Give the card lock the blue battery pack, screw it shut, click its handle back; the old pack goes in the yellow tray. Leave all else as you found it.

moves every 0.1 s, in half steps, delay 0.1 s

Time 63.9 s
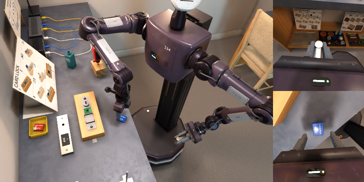C550 R490750420500600500538500593071e448649472 L569771392421557479474500596023e639666375

hold
R500494503 L500492503
R500480503e502480499 L500478503e500480500
R500462503e502462499 L500462503e500464500
R501452504e502456499 L501454502e500454500
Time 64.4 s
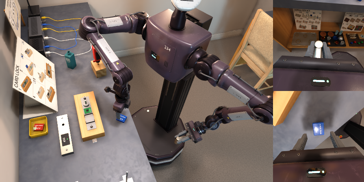C550 R490748420500600500538500593071e448647473 L569769392421557479474500596023e639664375

R501454504e502460499 L501454502e500456500
R501464502e500466497 L500462503e500464500
R501480502e501476494 L500478503e500480500
hold
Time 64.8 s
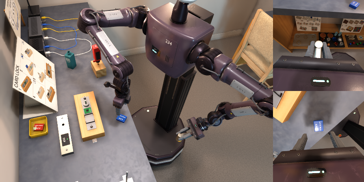C550 R490739420500600500538500593071e448638473 L569760392421557479474500596023e639655375

hold
hold
hold
R500500503
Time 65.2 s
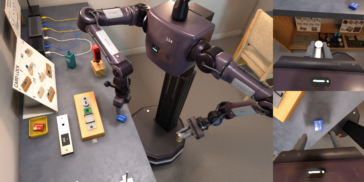C550 R490738420500600500538500593071e448637472 L569759391421557479474500596023e639654375

R500518503
R500542503
R500564503
R500578503500502500500
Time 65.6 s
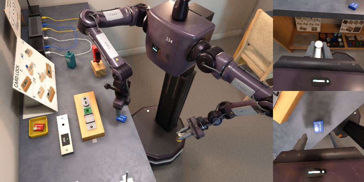C550 R490747420500600500538500593071e449642470 L569759392421557479474500596023e639654375

R501568504
R501544504
R501520504e502510496
Re503496495
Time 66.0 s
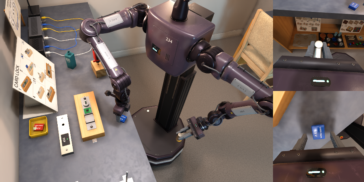C550 R490758421500600500539500592071e450649468 L569759391421557479474500596023e639654375

hold
hold
R500516500499500498491
R500530500 L500498503
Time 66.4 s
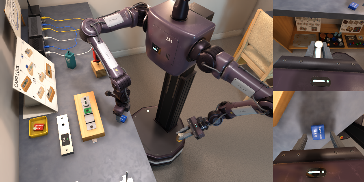C550 R490759420500600500539500592071e450649468 L569759392421557479474500596023e639654375

R501530502
R501520502
R501510502
hold
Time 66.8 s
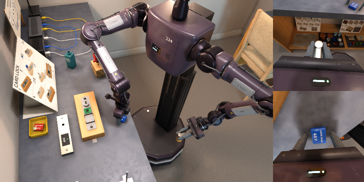C550 R490764420500600500539500592071e451652467 L569759391421557479474500596023e639654375

hold
R500498503500500500460
R500498503500500500460
R500498503500500500460
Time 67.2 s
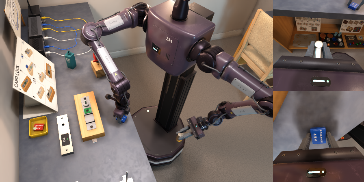C550 R490764420500600500539500592042e451652467 L569759392421557479474500596023e639654375

R500498503500500500490
R500498503500500500490
R500498503500500500490
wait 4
R501482502
R498464501500496500500
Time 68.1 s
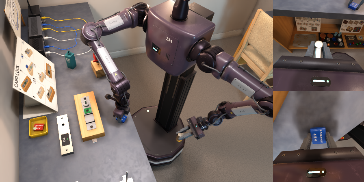C550 R490764420500600500539500592042e451652467 L569759392421557479474500596023e639654375

R493452501500482500500
R484446500500468500500
R479450499500456500500
R475458497500448500500e501454507
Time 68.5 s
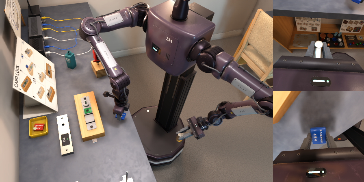C550 R488754419500600500522500598042e449643470 L569759392421557479474500596023e639654375

R475464497500446500500e504458505
R475464497500448500500e503460508
R473464498500448500500
R470466498500446500500
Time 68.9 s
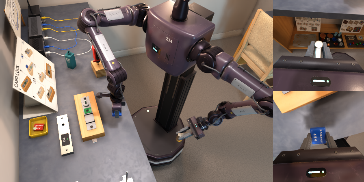C550 R483747418500600500486500599042e449636471 L569759391421557479474500596023e639654375

R469472496500446500500
R468476495500448500500
R465480494500446500500
R463484496500446500500e507472505
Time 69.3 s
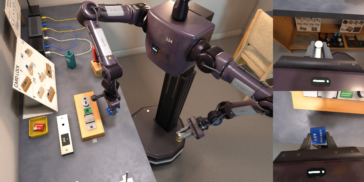C550 R475740417500600501444500583042e450628474 L569759392421557479474500596023e639654375

R462488494498446501500e505482503
R458492495498446501500e495502507
R458498495500448500500e492510506
R457500493500446500500e491516505
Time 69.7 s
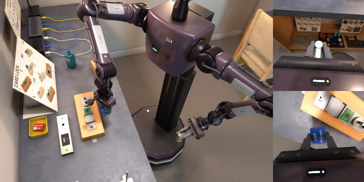C550 R466738415500600500415500553042e450627475 L569759392421557479474500596023e639654375

R457504493500446500500e488522507
R458506495500446500500e491522502
R458508495500446500500e493520501
R459508494498446501500e496516498
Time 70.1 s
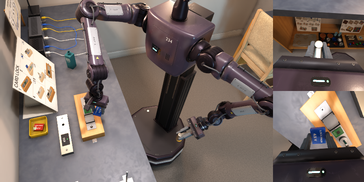C550 R457739413500600501401500515042e447631476 L569759392421557479474500596023e639654375

R459510494498448501500e498516497
R461514495500450500500e498520494
R469522496500458500500e496526495
R479528499500470500500e498530491
